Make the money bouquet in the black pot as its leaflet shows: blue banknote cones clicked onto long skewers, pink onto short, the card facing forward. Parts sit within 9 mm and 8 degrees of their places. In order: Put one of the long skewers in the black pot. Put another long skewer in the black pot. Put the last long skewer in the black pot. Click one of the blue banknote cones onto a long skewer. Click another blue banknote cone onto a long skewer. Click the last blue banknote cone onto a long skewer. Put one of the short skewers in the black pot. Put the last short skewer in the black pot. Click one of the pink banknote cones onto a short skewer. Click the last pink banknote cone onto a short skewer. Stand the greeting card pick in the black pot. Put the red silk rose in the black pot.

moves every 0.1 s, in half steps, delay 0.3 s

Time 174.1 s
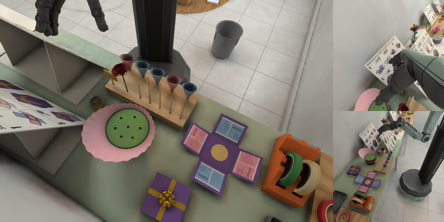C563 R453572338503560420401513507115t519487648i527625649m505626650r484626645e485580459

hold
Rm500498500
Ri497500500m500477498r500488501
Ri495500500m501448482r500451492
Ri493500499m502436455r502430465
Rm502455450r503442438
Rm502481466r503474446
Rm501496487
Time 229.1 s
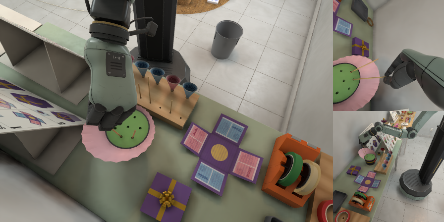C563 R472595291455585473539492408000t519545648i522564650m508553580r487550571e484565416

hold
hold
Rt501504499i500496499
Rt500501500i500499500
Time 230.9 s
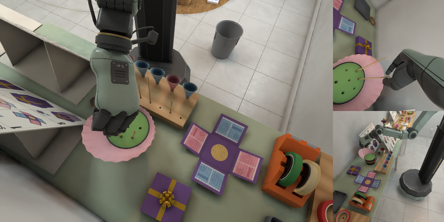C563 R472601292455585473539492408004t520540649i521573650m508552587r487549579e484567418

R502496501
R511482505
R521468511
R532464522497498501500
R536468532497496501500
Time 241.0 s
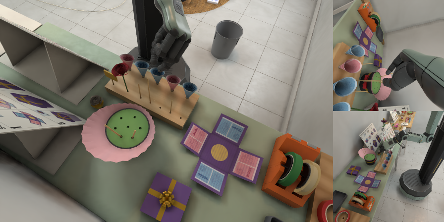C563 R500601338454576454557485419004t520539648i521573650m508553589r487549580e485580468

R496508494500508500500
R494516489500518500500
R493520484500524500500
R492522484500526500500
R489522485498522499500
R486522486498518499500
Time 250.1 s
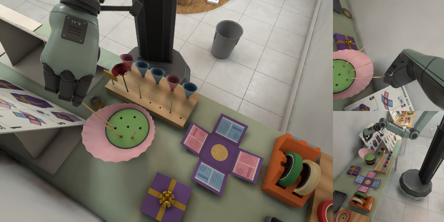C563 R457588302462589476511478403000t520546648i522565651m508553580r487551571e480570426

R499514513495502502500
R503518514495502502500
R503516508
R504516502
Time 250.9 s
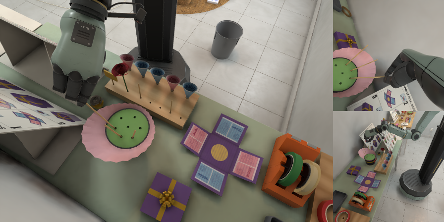C563 R458593304461588474510475404000t520546648i522565651m508553580r487551571e481572430

R509534499
R507524499
R504510500
hold
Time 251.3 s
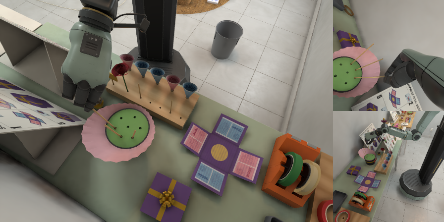C563 R460599304461588474509475404000t520546648i522565651m508553580r487551571e482573432

hold
hold
Rt500503499i500497499
Rt500501500i500499500
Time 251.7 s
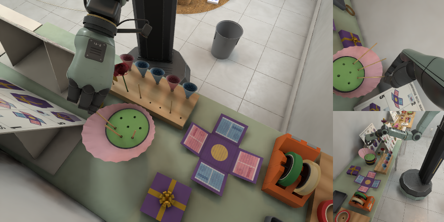C563 R461601304461588474510475404000t520546648i522565651m508553580r487551571e482573433

Rt500499500i500501500
hold
Rt500499500i500501500
Rt500500499i499505500
Rt501496500i498513501m500500501
Rt501494500i498515499m500500505r500499504
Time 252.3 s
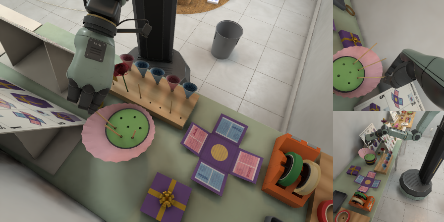C563 R461601304461588474510475404000t519544649i522564651m508553580r487551571e482573433

Rt500495500i499509498m500500507r500499506
Rt500499500i500501499m500500506r500499506
Rt499501500i500497500r500499504
Rm499500502
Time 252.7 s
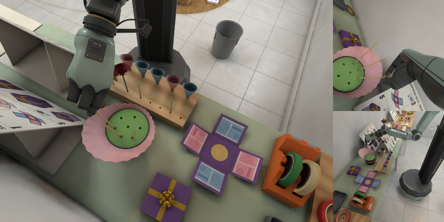C563 R461601304461588474510475404003t520540649i521573651m508553582r487550572e482573433

Rt500501500
Rm500500501r500500501
Rm500500501
hold
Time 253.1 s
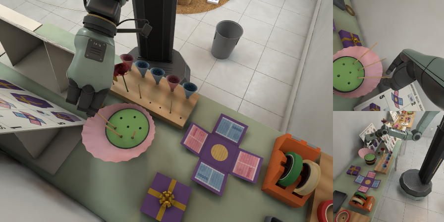C563 R461601304461588474510475404005t519539649i521573650m508552588r487549579e482573433

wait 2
R504490502t500496500i500504500
R513472505t500493500i499507500
R526462511t500490500i499510500
R537464515501498503500t500489500i499511500
R549472522504496506500t500489500i499510500
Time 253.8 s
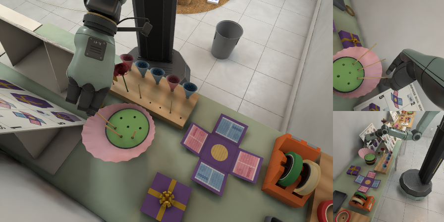C563 R461600304461588474510475404007t519537649i521575650m508553590r487549580e482573433

R566484529507496509500t500493500i499507500
R580498537506494511500
R588512543506494511500
R590522544509494510500
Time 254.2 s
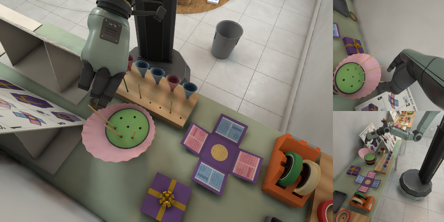C563 R471592309459587474512477403027t519524649i520588650m508553590r487549580e485574434

R590530544509494510500
R588534543507494509500
R588538545507494509500
R588540545507494509500
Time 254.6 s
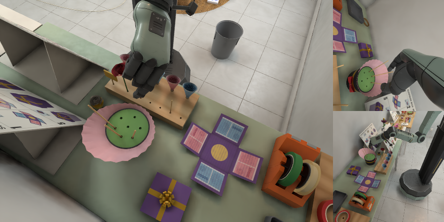C563 R490595318452585476518483403030t519523649i520590650m508553590r487549580e490576440

R588540545507494509500
R586540544507494509500
R588538543507494509500
R585534541508494508500
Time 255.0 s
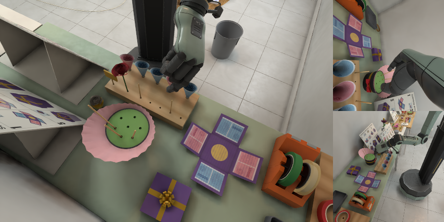C563 R509604328447582478524489403030t519523649i520590650m508553590r487549580e494577446

R575530538508494508500
R562526532506494507500
R547518522504496506500
R529512514503498503500
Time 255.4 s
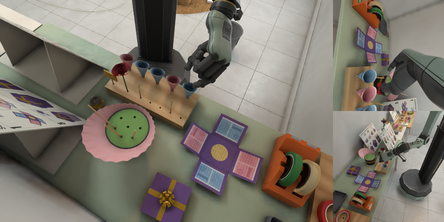C563 R528612338442578479529496404030t519523649i520590650m508553590r487549580e499577448

R513504505502498501500
hold
hold
hold
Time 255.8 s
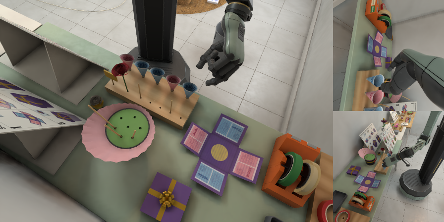C563 R537615342439576479531499405030t519523649i520590650m508553590r487549580e503576447

R492522499
R483542495
R477550493501500498500
R476548490
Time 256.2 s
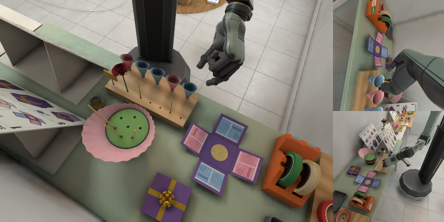C563 R537615342439576479532500405030t519523649i520590650m508553590r487549580e503576447

R475540492
R475528492500500500500
R475520492
R479516493
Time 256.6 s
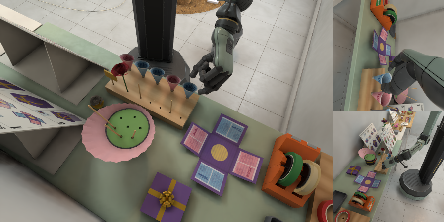C563 R532626341439577480531500405030t519523649i520590650m508553590r487549580e501577448

hold
hold
R500500500
Rt500505500i500497500
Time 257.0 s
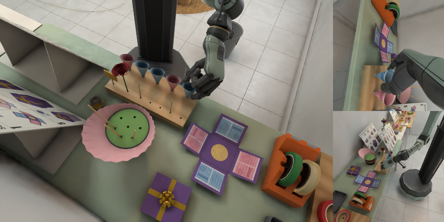C563 R527631339439577480531501405030t519523649i520590650m508553590r487549580e500577448

Rt500506500i500495500
Rt500506500i500495500
Rt500505500i500495500
Rt500499500i500499500
Rt500503499i500496499m500500499r500500499
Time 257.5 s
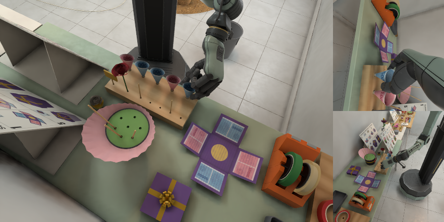C563 R527631339439577480531500405025t519526649i520588650m508552589r487549580e499577448

Rt501507498i501492498m500500496r500500496
hold
Rt501507499m500500496r500500496
Rt500507499m500500496r500500497
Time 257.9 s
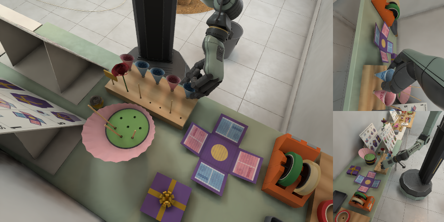C563 R527631339439577480531500405022t519528649i520585650m508552589r487549580e499577448

Rm500500496r500500497
Rm500500496r500500497
Rm500500496r500501497
R500488500
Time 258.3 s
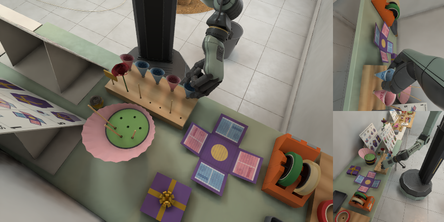C563 R527631339439577480531500405020t520529648i520584649m508553584r487549574e499577448

R500470500m500500497r500501497
R498456495
R495446485503500503500t500504500i500496500m500501498r500501498
R491438470505500504500t500502500r500502498
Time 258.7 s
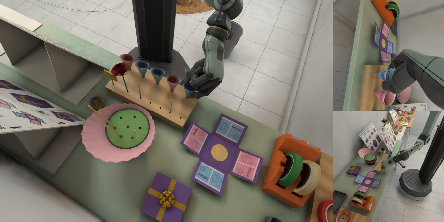C563 R527630339439577480531500405020t520529648i520584649m508553579r487550571e499577448

R484434459507498505500t499496501i499505501m500500513r500498511
R487456469t500499501i500502501
Rt500502501i500499501
Ri500497501
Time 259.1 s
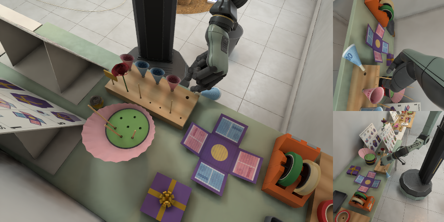C563 R526618336438576481532502405009t520537648i521577649m508553576r487551568e501576446

R499498502t500505500i500496500
R500500500t500505500i501495500
Ri501494500
Rt499504500i500495500
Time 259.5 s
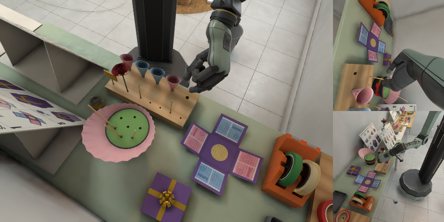C563 R524612332437576482532505405009t520537649i521578650m508553589r487548579e502575442

Rt499504500i500495500
Rt500504500i501495500
Rt500504500i501495500
Rt500502500
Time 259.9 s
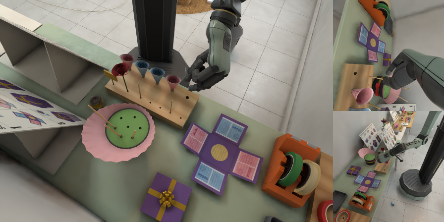C563 R524613332437576482532505405001t520542649i521572650m508553590r487548579e502575442

R493490491502498496500t500494500i499505500
R484476481505494493500t500490500i499509500
R473460467506488492500t500488500i498512500
R463448454507484488500t500488500i498511500
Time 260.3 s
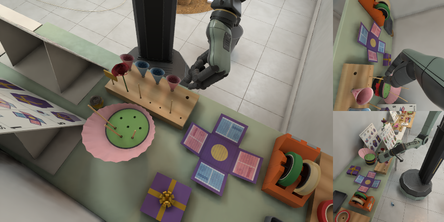C563 R524612332437576482532504405000t519547649i522567650m508553590r487548579e502575442

R458438446509484484500t500489500i498511500
R453434440509482482500t500489500i499511500
R452430437509480482500t500491500i499509500
R452428437511480483500
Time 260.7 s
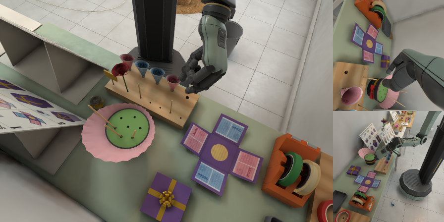C563 R519605325444581481540506409013t519534649i520579650m508553590r487548579e500574437

R452428439511480483500
R450430438510480480500
R450432438510480480500
R452430437511480483500
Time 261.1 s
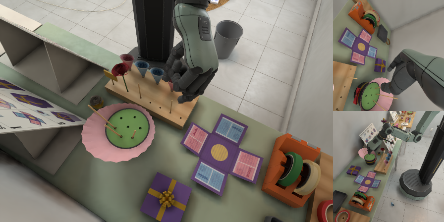C563 R509590311458589480554507416030t519522649i519590650m508553590r487548579e496568422

R452430437511480483500
R451432436509482482500
R453436440509484484500
R458444446508484486500
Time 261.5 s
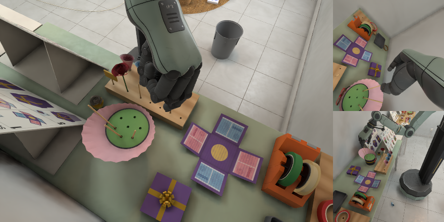C563 R499575297473595483568506427031t519522649i519591650m508553590r487548579e487556403

R466454456505488487500
R476466469504492491500
R486480481502496494500
R494490493499498497500
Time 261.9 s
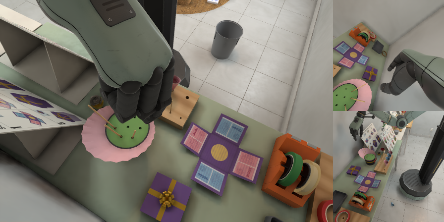C563 R490561284487598487578503437031t519522649i519591650m508553590r487548579e477536385

hold
R500500500
hold
R509508510500502500500
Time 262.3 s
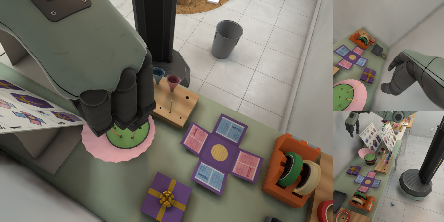C563 R486556279492599489581500441031t519522649i519591650m508553590r487548579e473527380

R524514525499506502500
R539524542498510504500
R552530556498512504500
R561536568500514504500
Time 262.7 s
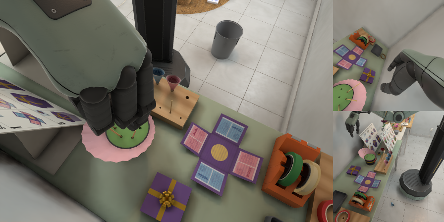C563 R487556280492599489580499440031t519522649i519591650m508553590r487548579e474528381

R565538572500516504500
R567540573499516502500
R566542575499516502500
R566542577500516504500
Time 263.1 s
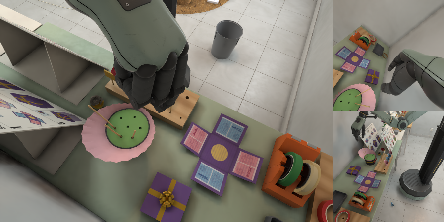C563 R497563292488599488575501433031t519522649i519591650m508553590r487548579e481544392

R567540578500516504500
R566538575498516504500
R565540574498516504500
R566540575500516504500
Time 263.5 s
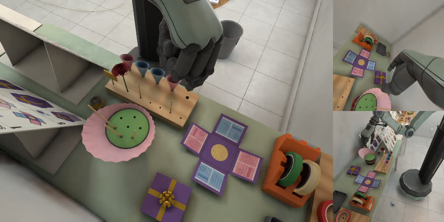C563 R512572309485598488565501424031t519522649i519591650m508553590r487548579e490560408

R566540575500514504500
R565540574498514504500
R564540576498516504500
R566540577498518504500
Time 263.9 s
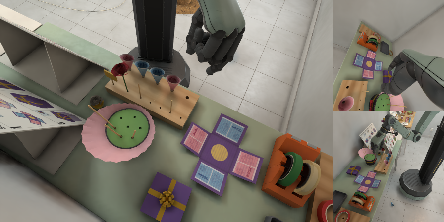C563 R526580326480597489555502416031t519522649i519591650m508553590r487548579e497569424

R566540575498516504500
R565540574498516504500
R565542574500516504500
R565542574501516503500
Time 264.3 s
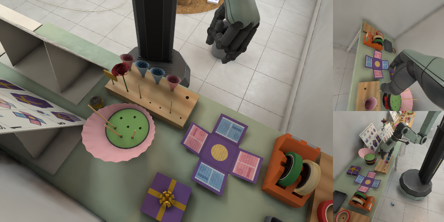C563 R540589343476597490544502410031t519522649i519591650m508553590r487548579e501574439

R565540574499516502500
R565540574498518504500
R566540575498518504500
R566540575498516504500
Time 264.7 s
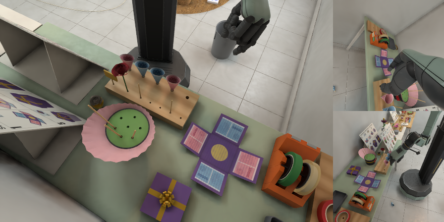C563 R554598360473596492532502405031t519522649i519591650m508553590r487548579e503576449

R565540574498516504500
R562538571501514503500
R556534564501514503500
R546526551499512502500
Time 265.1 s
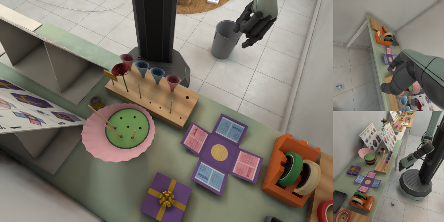C563 R569607376469595494519500402031t519522649i519591650m508553590r487548579e508576454

R533520540500508500500
R521512524
R507504509502502501500
hold
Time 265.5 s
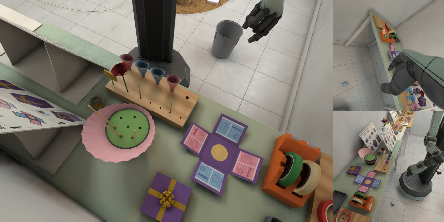C563 R581615391466594496508499400031t519522649i519591650m508553590r487548579e516575456

hold
R499502497t500502500i500498500
R489510489t500501500i500499500
R477520477499500502500
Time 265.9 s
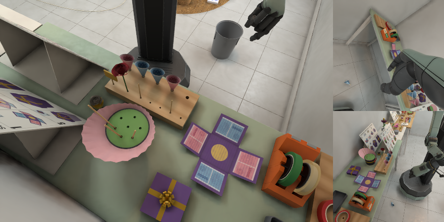C563 R583616394465594498506500400031t519522649i519591650m508553590r487548579e518574456

R464532468500502504500
R454540459500504504500
R447546454500504506500
R444548451497504507500
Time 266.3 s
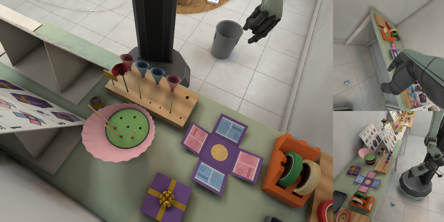C563 R581618392465594498506500400030t519523649i519590650m508553590r487548579e516574456

R443552450497504507500
R443552450499504508500
R449546455500504506500
R458538461498504506500
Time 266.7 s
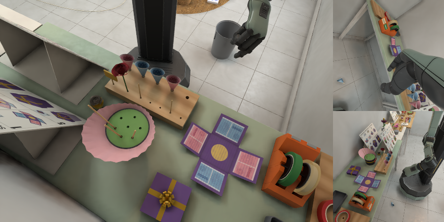C563 R570628382460592499503500400030t519523649i519590650m508553590r487548579e512575454

R467530471
R476520479498502504500
R487510490
R497502497
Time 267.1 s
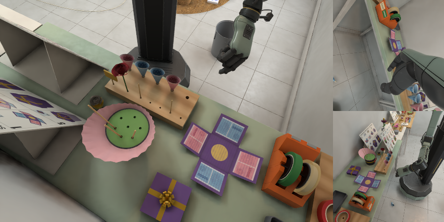C563 R558638372455589500499500400030t519523649i519590650m508553590r487548579e510575451

hold
hold
hold
R500504500
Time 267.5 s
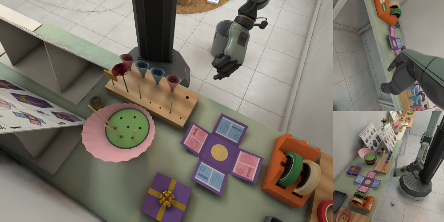C563 R555641369454589500498499400030t519523649i519590650m508553590r487548579e510575450

R500512500e499512502
R500520500e499522502
R500526500e499530502
R500532500e500534500
R500538500e500540500
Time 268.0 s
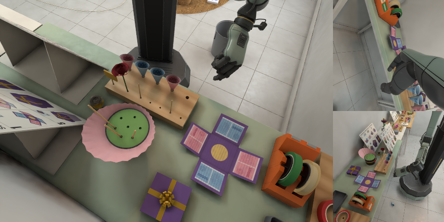C563 R555643369454589500498499400030t519523649i519590650m508553590r487548579e510576450

R500546500e500542500
R500552500e500542500
R500548500e500542500
R500544500e500542500
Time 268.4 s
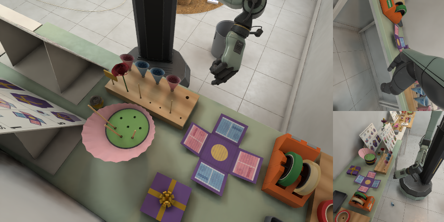C563 R555651369454589500498499400030t519523649i519590650m508553590r487548579e510584450

R500542500e499542502
R500540500e499542502
R500540500e499542502
R500542500e499542502
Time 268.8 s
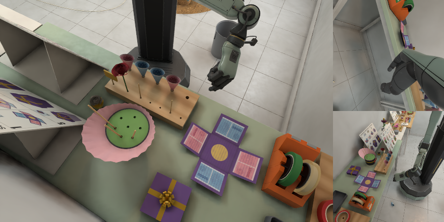C563 R555662369454589500498499400030t519523649i519590650m508553590r487548579e510593450

R500544500e500542500
R500540500e499542502
R500540500e499542502
R500544500e499542502
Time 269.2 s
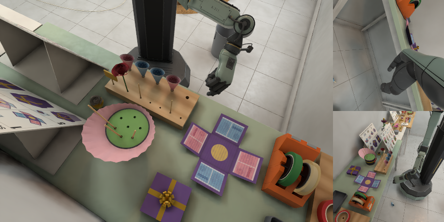C563 R555671369454589500498499400030t519523649i519590650m508553590r487548579e510602450

R500542500e499542502
R500542500e499542502
R500540500e497542501
R500540500e499542502
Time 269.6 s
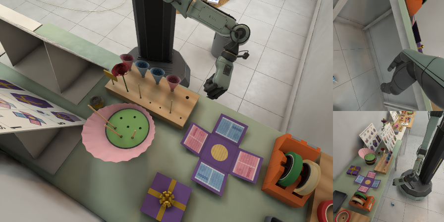C563 R555681369454589500498499400030t519523649i519590650m508553590r487548579e510612450

R500542500e499542502
R500544500e499542502
R500544500e499542502
R500542500e499542502
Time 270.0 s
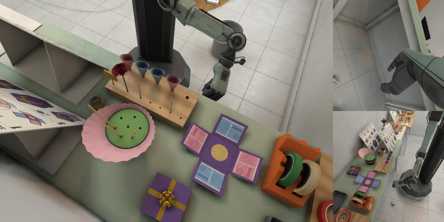C563 R555690369454589500498499400030t519523649i519590650m508553590r487548579e510621450

R500540500e497542501
R500538500e497542501
R500540500e497542501
R500544500e499542502
